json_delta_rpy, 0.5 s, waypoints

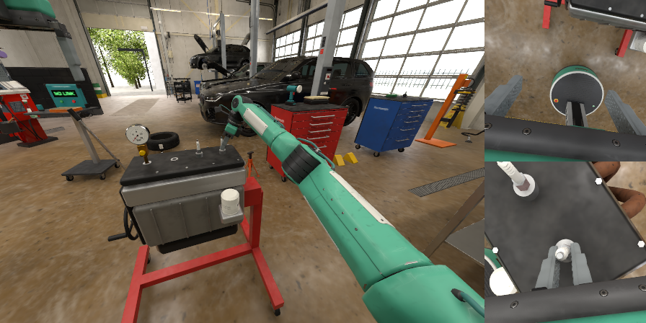R 848 -170 38, 17 41 -90, 92 -40 0, 16. L 615 236 336, 0 0 -100, 0 -100 0, 110. Camera 142 -28 336, 84 -28 -47, -32 -95 0

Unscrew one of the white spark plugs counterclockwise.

{"right": {"position": {"x": 0.4, "y": -1.6, "z": 0.0}, "rotation": {"roll": 0.0, "pitch": 0.0, "yaw": -0.4}, "grip": 0.36}, "left": {"position": {"x": 0.1, "y": -0.8, "z": 0.1}, "rotation": {"roll": 0.1, "pitch": 0.0, "yaw": 0.0}}}
